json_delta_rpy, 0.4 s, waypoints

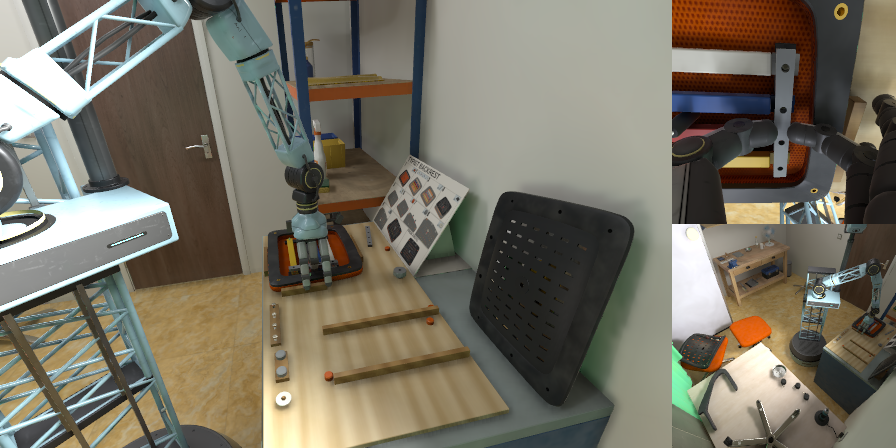R 165 595 46, 3 -3 -100, 77 -63 4, 9, tips 0 -19 158, 30 100 174, 0 13 160, -30 100 173. Base. Camera 798 -8 588, -60 68 -43, 77 64 -5

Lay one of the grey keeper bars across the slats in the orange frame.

{"arm": {"position": {"x": 0.0, "y": 0.4, "z": 0.7}, "grip": 0.07, "thumb": {"thumb_x": 0.0, "thumb_y": -1.0, "thumb_z": 0.0}, "index": {"index_x": 0.0, "index_y": 0.3, "index_z": -0.1}, "middle": {"middle_x": 0.0, "middle_y": 1.0, "middle_z": 0.0}, "ring": {"ring_x": 0.0, "ring_y": -0.4, "ring_z": 0.2}}}
